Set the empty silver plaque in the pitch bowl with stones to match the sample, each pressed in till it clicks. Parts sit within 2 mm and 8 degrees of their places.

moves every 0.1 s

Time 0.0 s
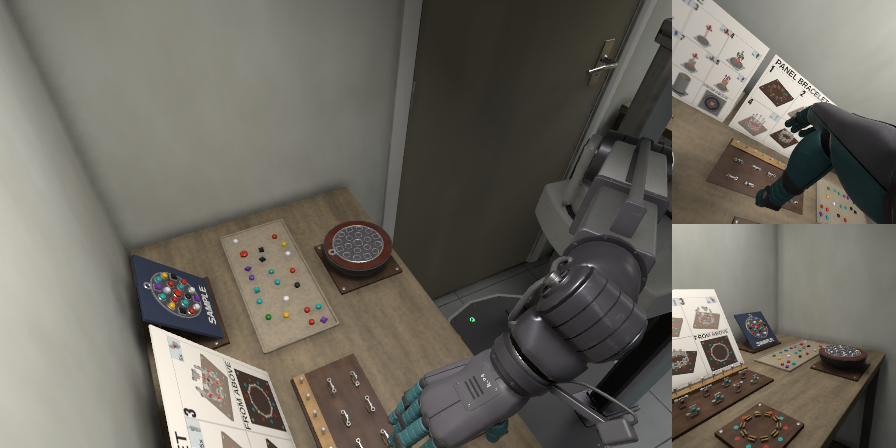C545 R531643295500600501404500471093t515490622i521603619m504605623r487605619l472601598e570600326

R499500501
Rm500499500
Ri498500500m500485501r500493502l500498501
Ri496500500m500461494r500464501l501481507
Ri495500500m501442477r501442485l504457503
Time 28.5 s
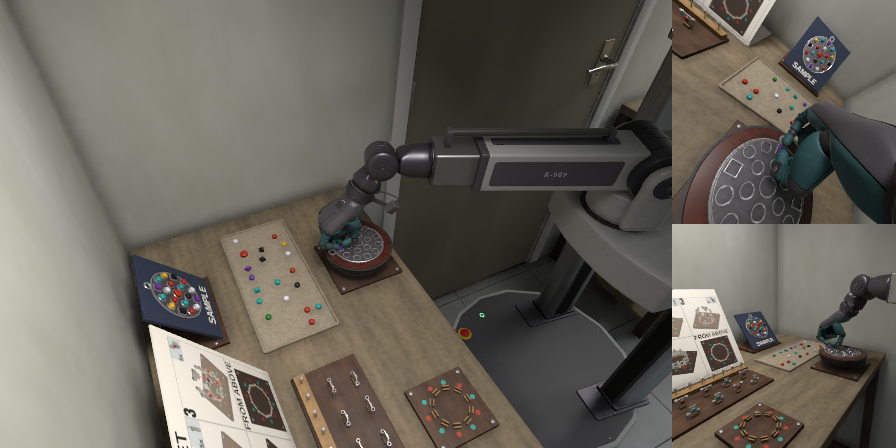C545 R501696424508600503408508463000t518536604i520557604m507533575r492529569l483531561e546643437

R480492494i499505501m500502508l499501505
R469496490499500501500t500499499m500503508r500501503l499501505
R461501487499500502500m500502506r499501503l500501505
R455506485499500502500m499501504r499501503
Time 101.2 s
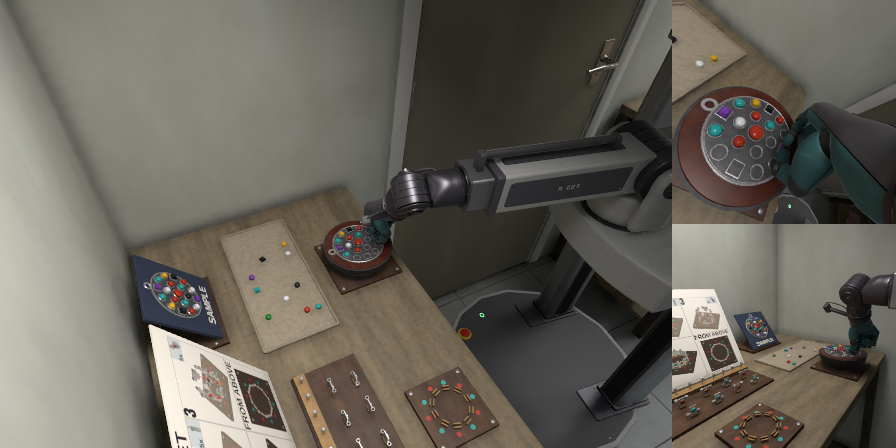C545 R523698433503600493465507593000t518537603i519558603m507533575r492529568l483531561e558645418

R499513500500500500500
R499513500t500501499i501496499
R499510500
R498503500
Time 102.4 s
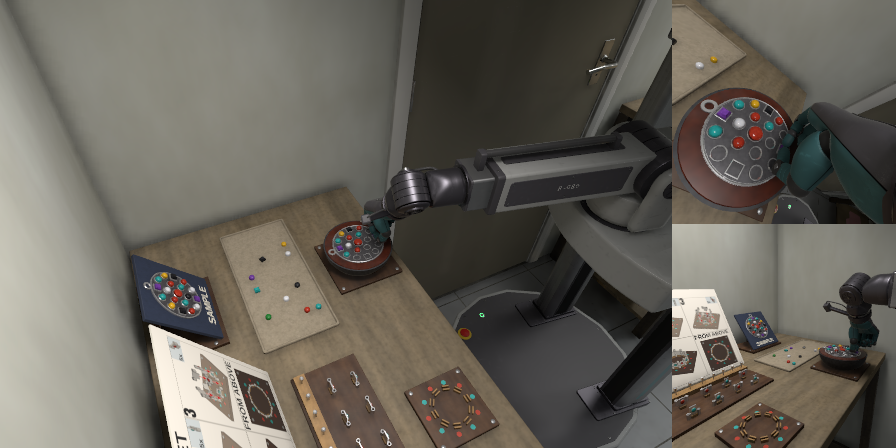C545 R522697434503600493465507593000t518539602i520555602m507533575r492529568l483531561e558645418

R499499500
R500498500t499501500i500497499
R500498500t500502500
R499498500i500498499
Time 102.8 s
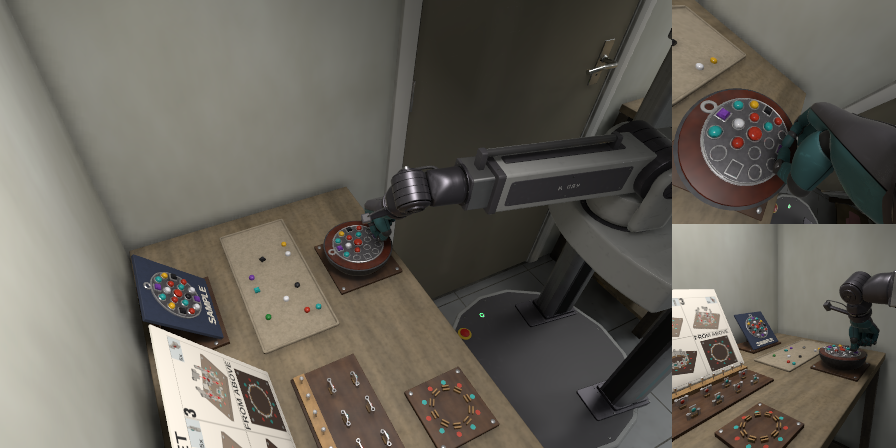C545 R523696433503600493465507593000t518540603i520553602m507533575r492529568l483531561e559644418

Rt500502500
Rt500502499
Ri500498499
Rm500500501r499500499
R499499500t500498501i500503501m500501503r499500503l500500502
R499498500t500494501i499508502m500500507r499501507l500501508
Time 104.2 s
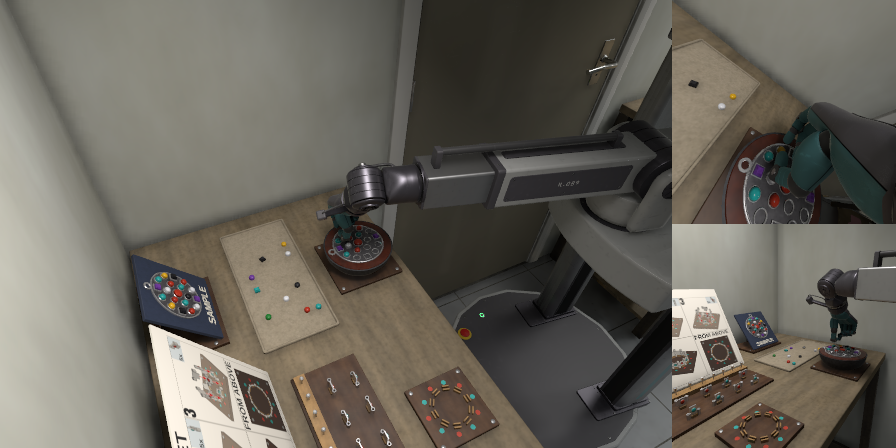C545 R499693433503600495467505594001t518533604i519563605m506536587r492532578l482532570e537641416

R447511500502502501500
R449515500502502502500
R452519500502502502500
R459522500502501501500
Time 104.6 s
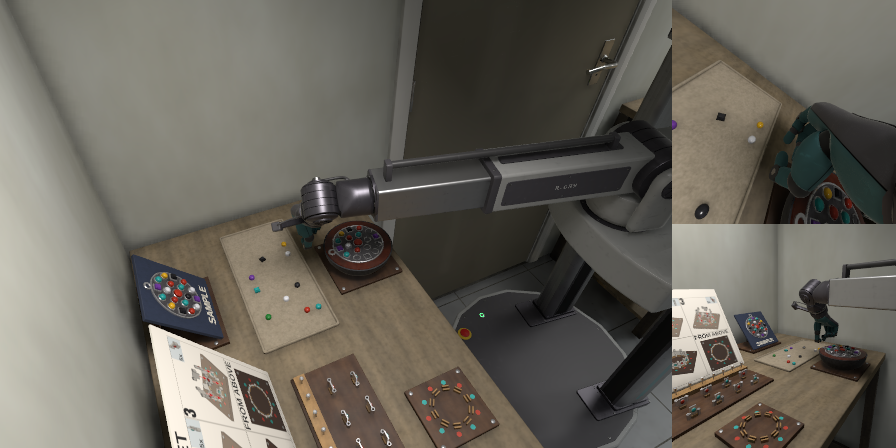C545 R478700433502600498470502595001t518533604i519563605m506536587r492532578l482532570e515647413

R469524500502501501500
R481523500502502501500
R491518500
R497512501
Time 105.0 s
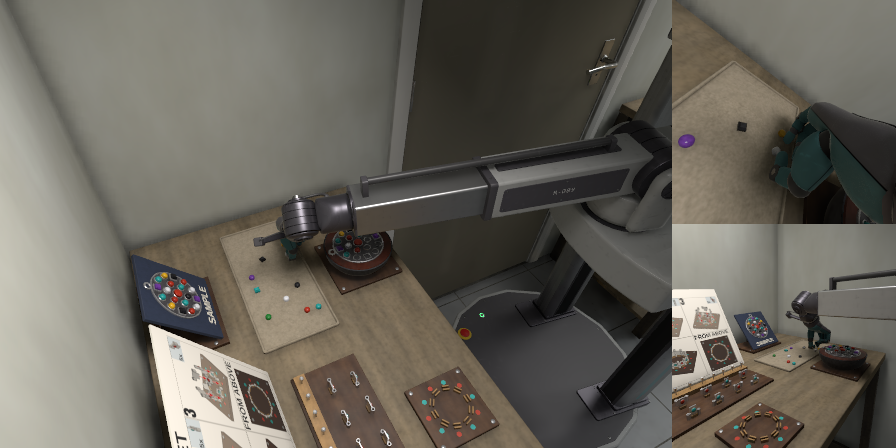C545 R470709433501600500472500596001t518533604i519563605m506536587r492532578l482532570e506656412

R500505501
hold
hold
hold
R498505499t500503500i500497499
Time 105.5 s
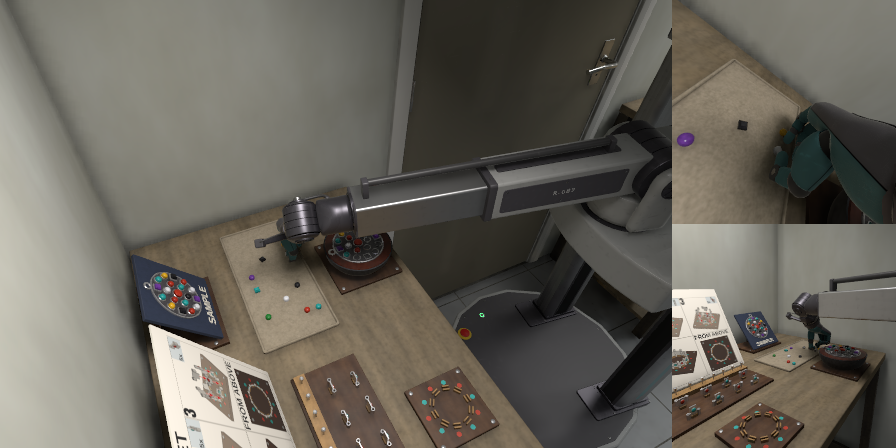C545 R471709433501600500472500596001t518533604i519563605m506536587r492532578l482532570e506657412

R496510498t500505500i501495499
R497508499
Ri501495499
Rt500498500i500499500
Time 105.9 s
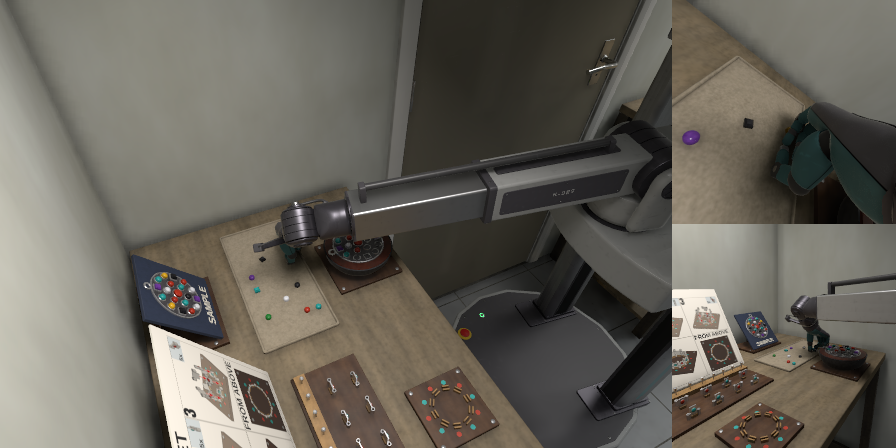C545 R470712432501600500472500596000t518537604i520558604m506536587r492532578l482532570e505659411

Rt500501498i500497498m500499497r500499497l501500499
Ri500498498m500498496r500499496l502499496
Rt500503498i500497498m500498496r500499496
Rt500502499m500498496r500499496l501499496
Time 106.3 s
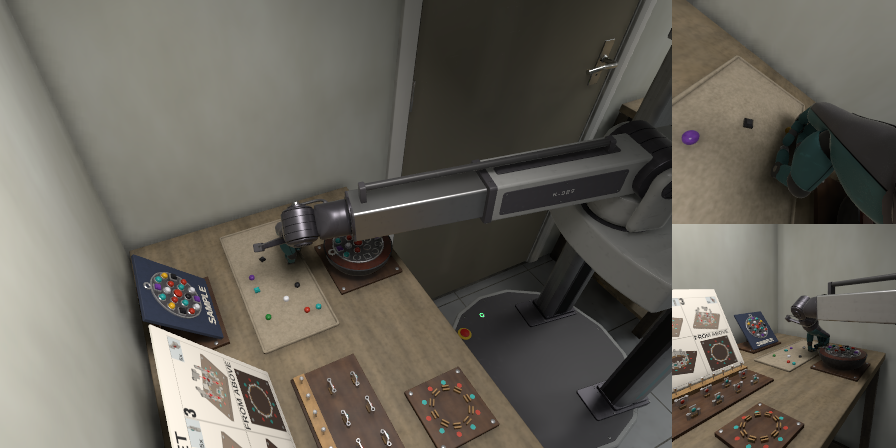C545 R470712432501600500472500596000t518536604i519558603m506534584r492531575l483531567e505659411

Rm500499496r500499496l501500497
R499499500i501497499r500499496
R499498500m500500497r500500497
R500495500
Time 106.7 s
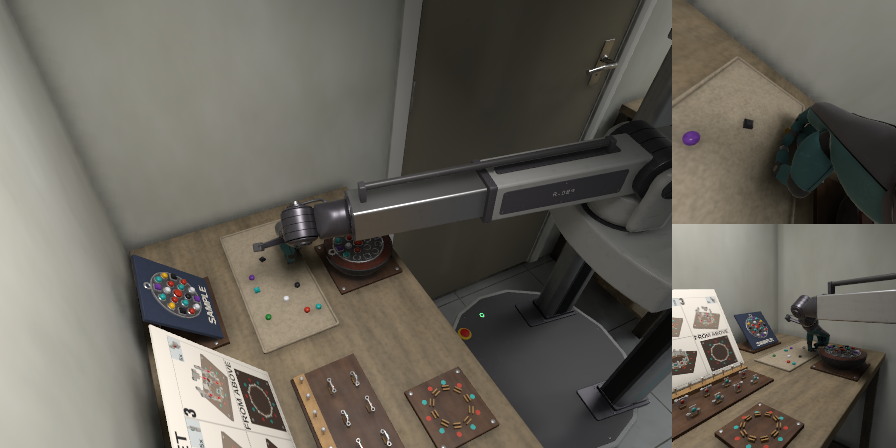C545 R469711432501600500472500596000t518536604i519558604m506534580r492530572l483531563e505659411

R502490501
R507483501
R514477502499501500500
R524473503499502500500
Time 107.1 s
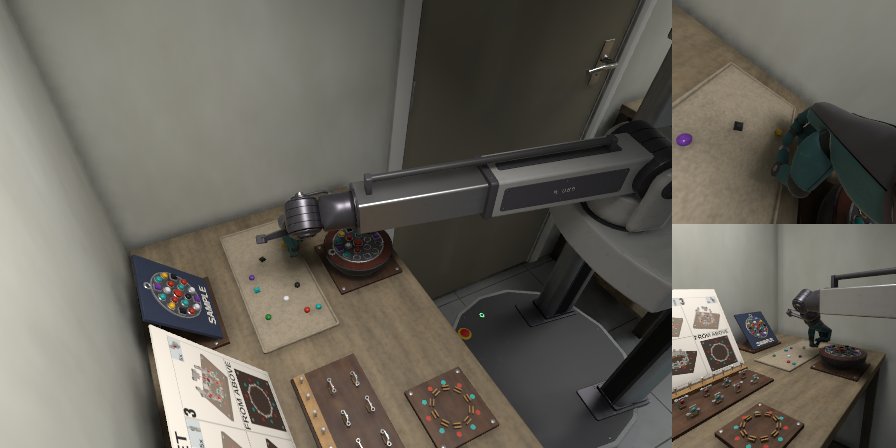C545 R473705433501600500472500596000t518537604i520558604m506534578r492530571l483531563e508653412

R534473504499502500500
R541476504499502500500
R545481505499502499500
R548485506499502499500
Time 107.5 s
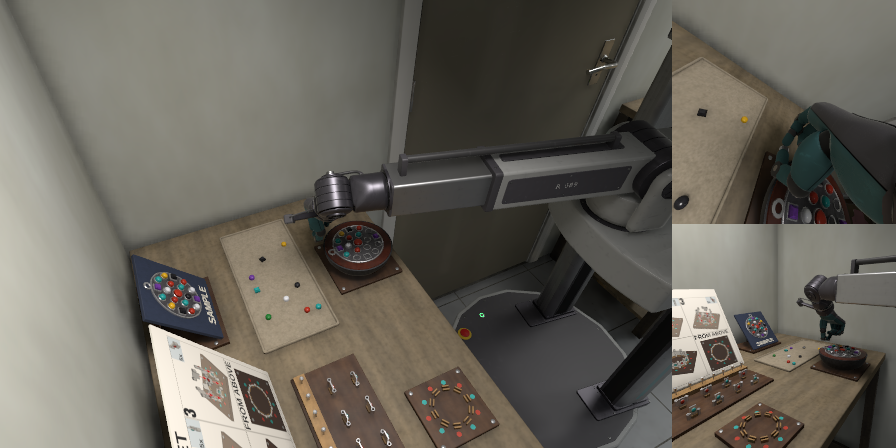C545 R487695434500600499475501597000t518537604i520558604m506534578r492530571l483531563e524644414

R549489506499502499500
R548494505499502499500m500500499r500500498
R545499505499502499500t500502498i500496498r500500497l500500499
R538505505499502499500m500500498
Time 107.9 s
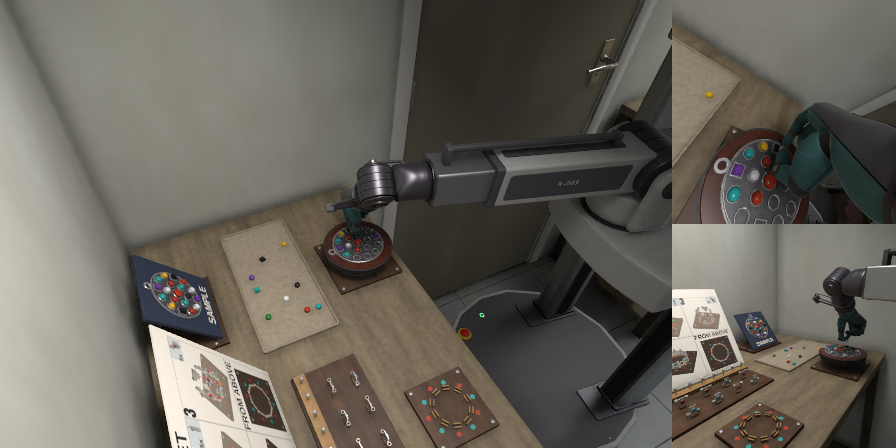C545 R510691437500600497478503597000t518537604i519558604m506534578r492530571l483531563e544641417

R529509504499502499500r500500497
R516511502499502498500l501500500
R507510501i501497498
Rt499501499l501500501
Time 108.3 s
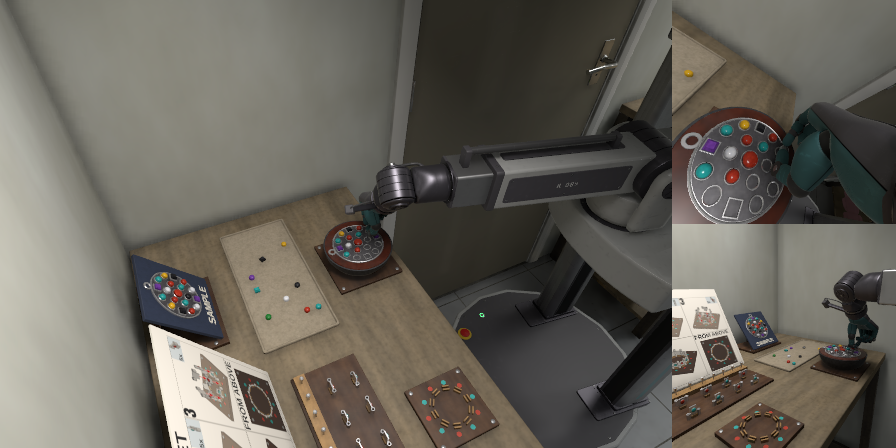C545 R519695438501600495480505598000t518537604i519558604m506534576r492530569l483531561e551644419

R500502500m500500501r499500500
R499501500l500500502
Ri500497499
hold
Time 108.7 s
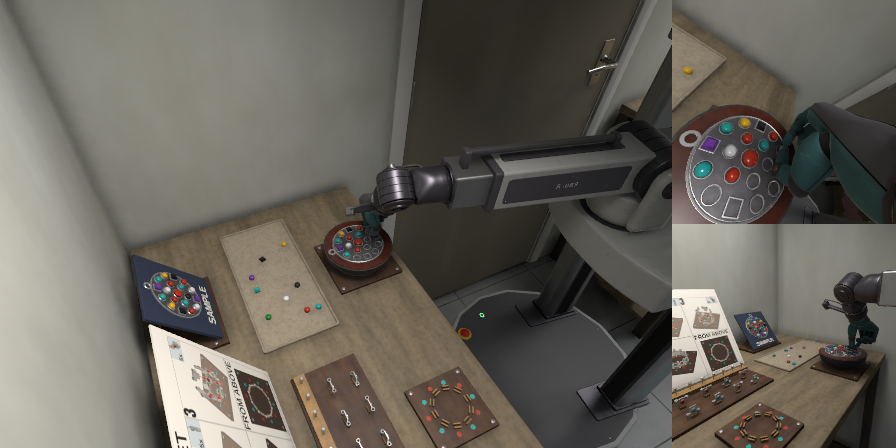C545 R519696438502600495480505598000t517536604i519558604m506534577r492530570l482531562e551644419

R499502500
R498505500
R498507500
R499508500
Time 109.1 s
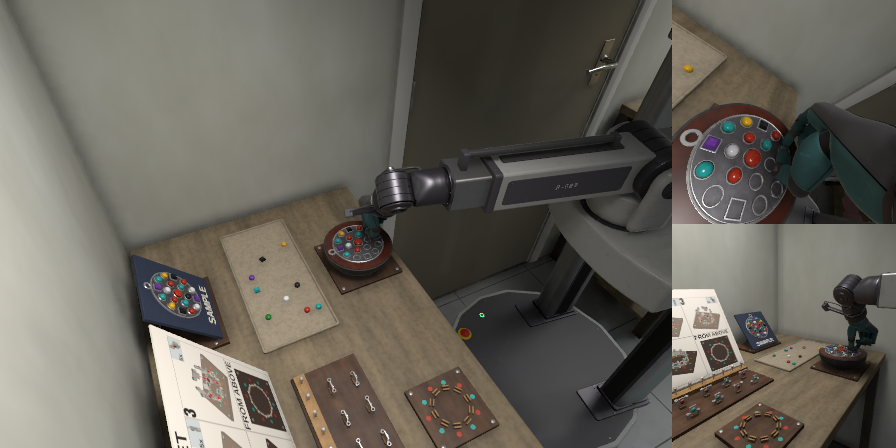C545 R518697438502600496480505598000t517536604i519558604m507534577r492530570l482531563e551646419

R500509500
R499512500
R499512500
R499511500
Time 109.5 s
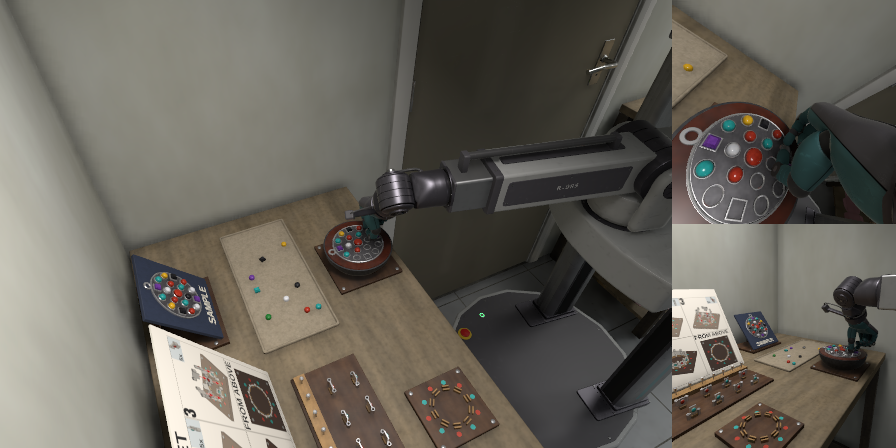C545 R518698438501600496480504598000t518536603i519558602m507534577r492530570l482531563e551646419

R499504500t500502500m500500501
R499497500m500499500
R499496500t500502499i500496499m500500499r500500498l501500500
Rt501503498i501496498
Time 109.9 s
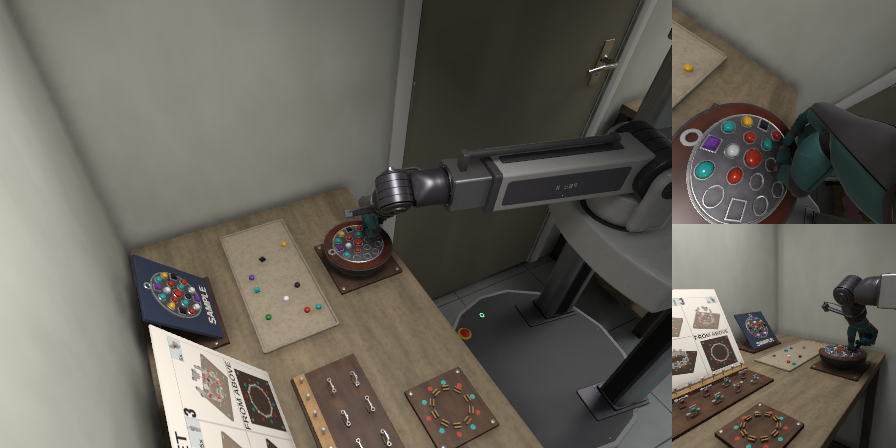C545 R518697438502600495480505598000t517537604i519558604m507533577r492530570l482531562e551645419

Ri501495497l501500499
Rm500500499r500500498
Rt500502499i501496498
R499500500t500501499i500499499r500499500
Rt500499500i500501500m500500501r500500501l500500501
R499496500
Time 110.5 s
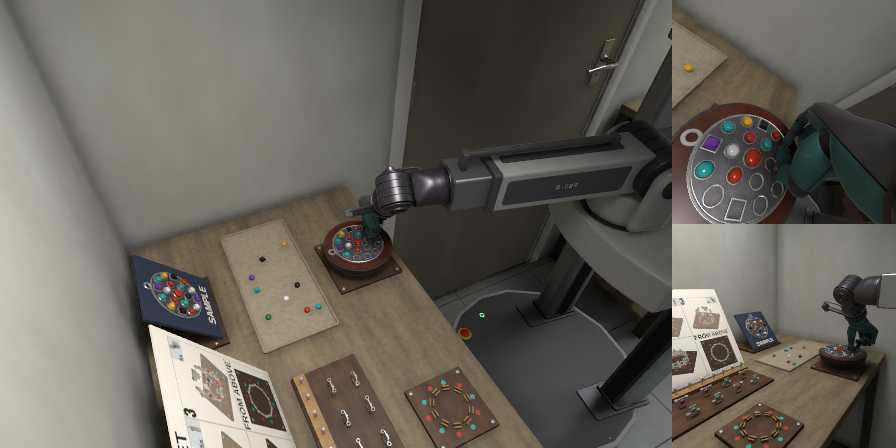C545 R518697438502600495480505598000t518536604i519558604m507533576r492530569l482531562e551645419

R498492500t500498500i500501500
R490490501t500496501i499504501m500501503r500501503l500501502
R479492502500500500500t500497500m500501505l500501502
R467495502m500502507r500501503l500501502
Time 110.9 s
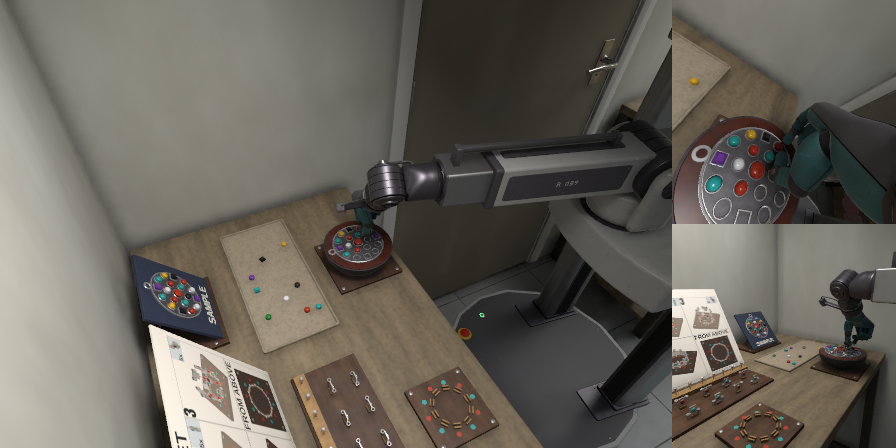C545 R514693438502600495480505598000t518533604i518561605m507534579r492530572l482531563e547642419

R457498502501500501500i500501500m500501505r499501505l500501506
R451502503m500501504r499501505l500501507
R449506503502500501500m500501503l500501505
R448509504
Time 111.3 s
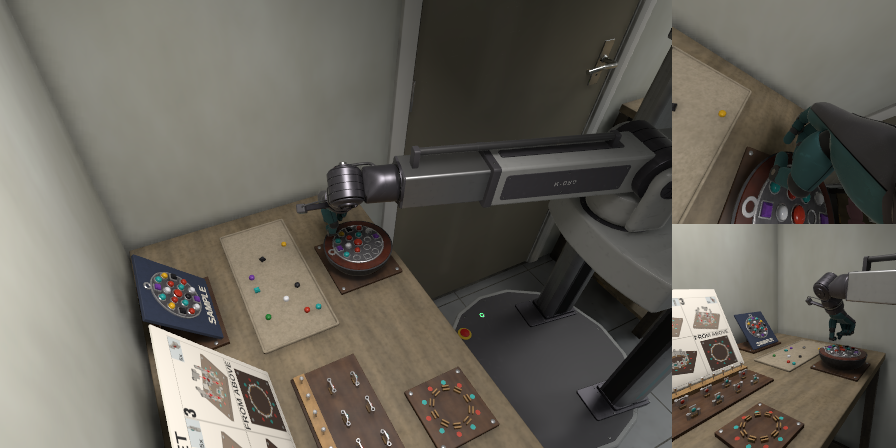C545 R492694439501600497480503598002t518533604i518562605m507536586r491532578l482532569e528643418

R449512504l500500501
R451516503501500501500
R456520503502500501500
R466522502502500501500
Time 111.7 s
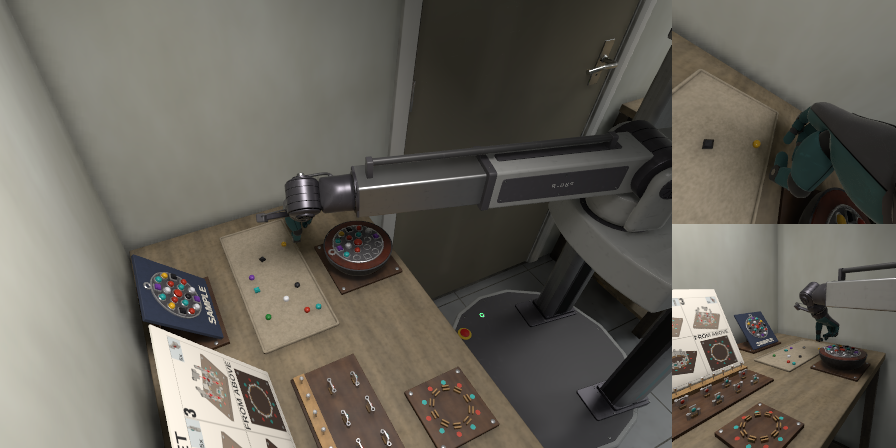C545 R472702440501600499480501598002t518533604i518562605m507536586r491532578l481532570e507649418

R477523501
R487519501501500501500
R494514501
R499508500
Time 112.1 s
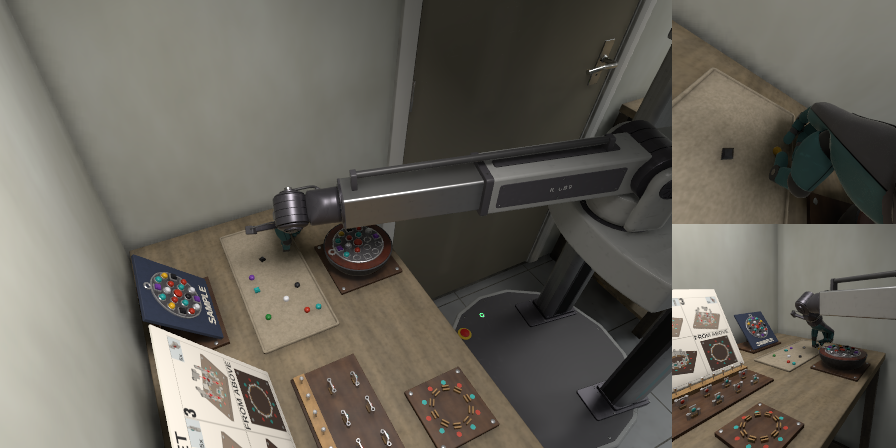C545 R467709441500600500481500598002t518533604i518562605m507536586r491532578l481532570e501656418

hold
hold
hold
R498505500t500504500i500496499
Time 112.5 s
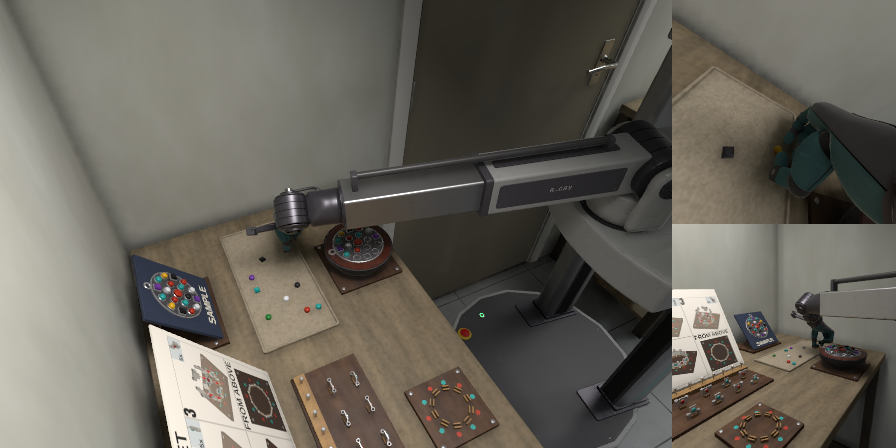C545 R467709440500600500481500598002t518533604i518562605m507536586r491532578l481532570e501657418

R497510500t500505500i501495499
R497508500i501495499
Rt500503500i501495499
Rt500498499i500499499
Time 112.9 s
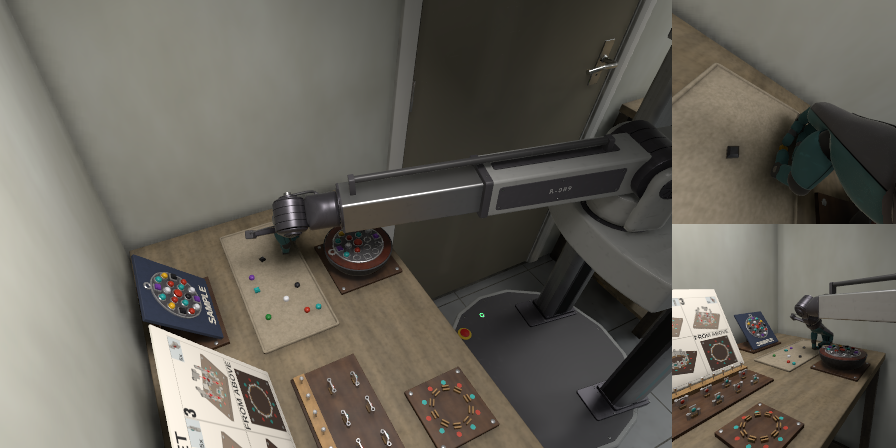C545 R466712440500600500481500598000t517536605i519558604m507536586r491532578l481532570e500659417

Rt500501498i500497498m500499497r500499497l501500498
Rm500498496r500499496l502499496
Rt500504498m500498496
Rm500498496r500499496l501499496
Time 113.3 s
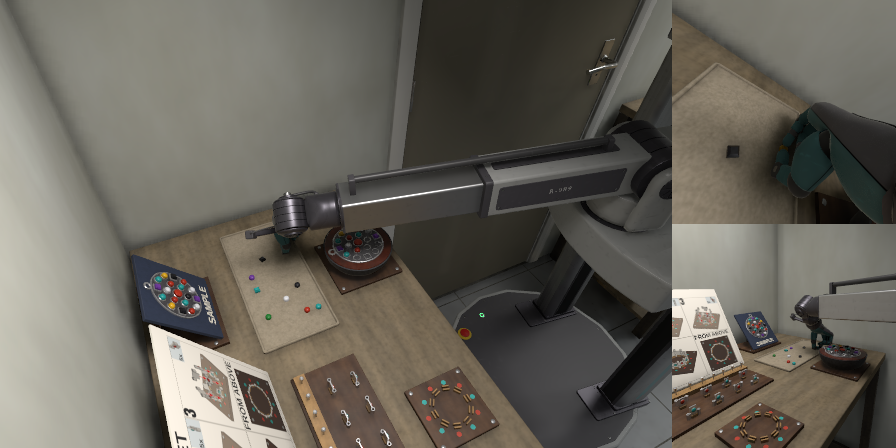C545 R466712440500600500481500598000t518536604i519557603m507534583r491531575l483531566e500659417

Ri501497498m500498496r500499496l501500497
Rm500499496r500499496l501500497
R500498500m500499497r500499496l501500498
R500494500
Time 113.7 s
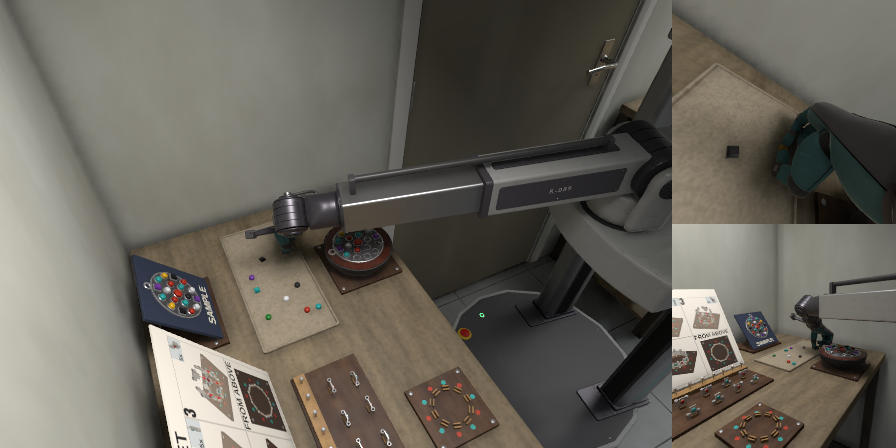C545 R467711440500600500481500598000t518537604i519558603m507533578r491530571l483531562e500659417

R501489499m500500498r500500496
R506483497
R513477493499500500500
R522474488
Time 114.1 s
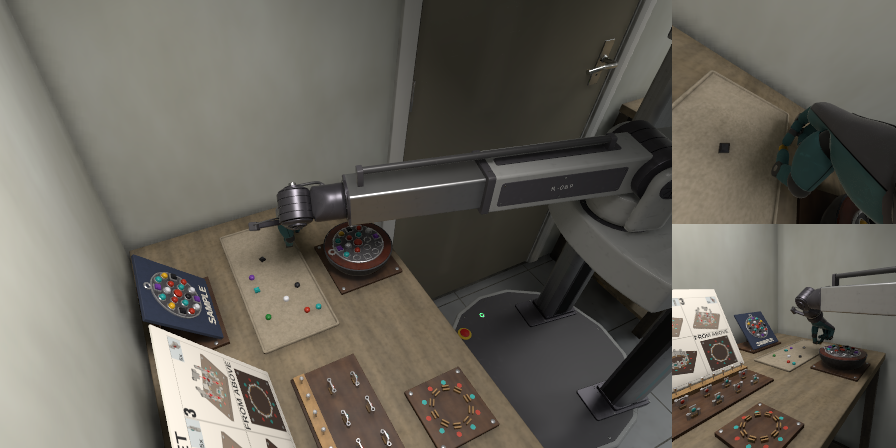C545 R469704439500600500480500598000t518537604i520558604m507533576r492530569l483531561e503653416

R530474483499500499500
R537476480499500499500
R540480478
R542485477498500499500
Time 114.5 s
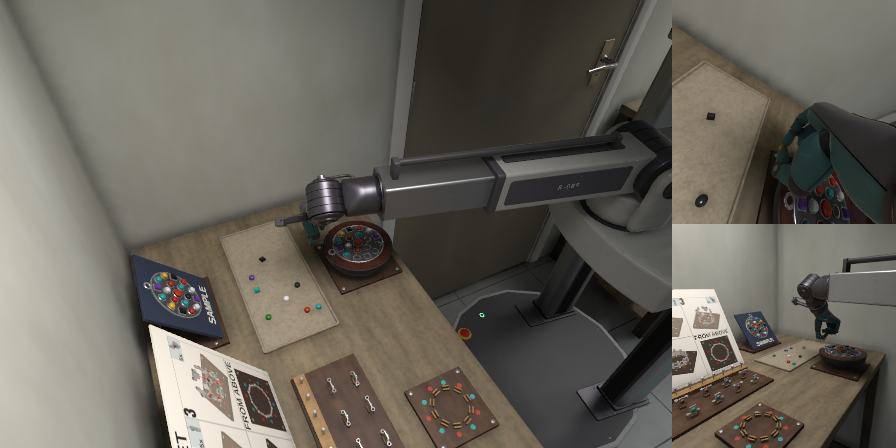C545 R487693429500600499480501598000t518537604i520558604m507533576r492530569l483531561e518644410

R544490477
R543494477
R541498477499500499500
R534504481498500499500
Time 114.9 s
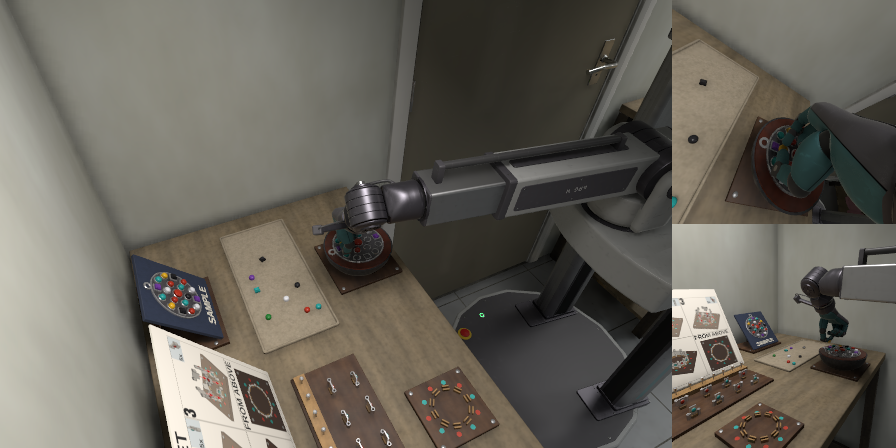C545 R505691420500600497480503598000t518537604i520558604m507533576r492530569l483531561e536641403

R526509486
R515512492
R506511496
R501506499
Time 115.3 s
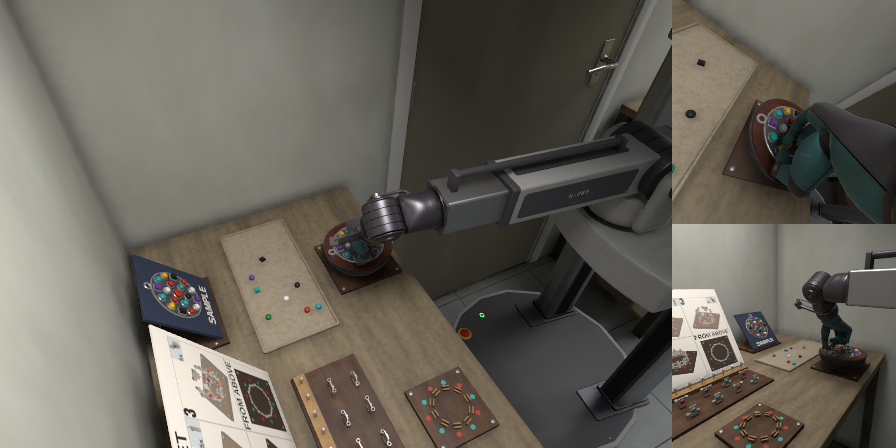C545 R511696417501600496480504598000t518537604i520558604m507533576r492530569l483531561e543644401

hold
hold
R500503501
R500505500
R500506500
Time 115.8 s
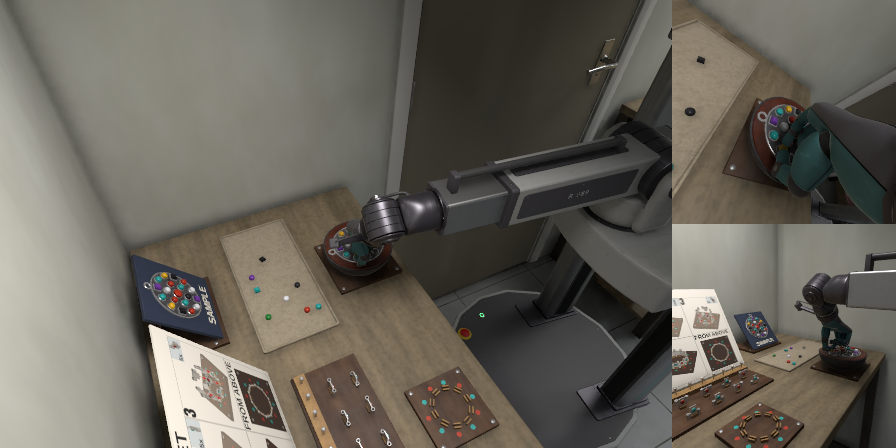C545 R511696417501600496480504598000t518537604i520558604m507533576r492530569l483531561e543645401

R499507500
R499509500
R499513500
R499512501
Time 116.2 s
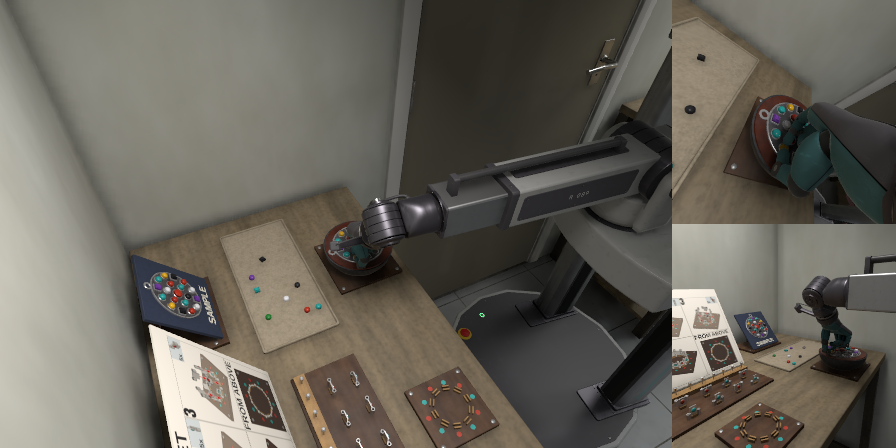C545 R511698417501600496480504598000t518537603i520558602m507533576r492530569l483531561e543647400

R499510501499500499500
R499503501
R499496500
R499496500
